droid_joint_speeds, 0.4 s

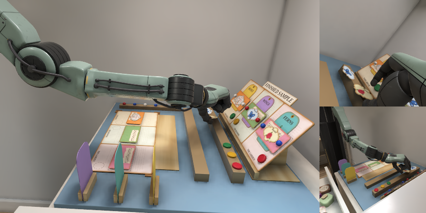R joints 20 36 51 62 -49 -73, 846 -88 79, 46 23 -86, 77 38 51, 21, tips 19 28 149, 20 84 150, 8 53 90, -13 48 80. Torso joints 616. Camera 440 -684 378, 30 88 -37, 95 -31 4

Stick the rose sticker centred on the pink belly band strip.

[0.00, -0.04, 0.14, -0.08, -0.05, 0.12, 0.82, 0.001, -0.006, 0.001, 0.001, -0.013, -0.001, 0.000, 0.000, 0.000, 0.000, 0.000, 0.000, 0.000]
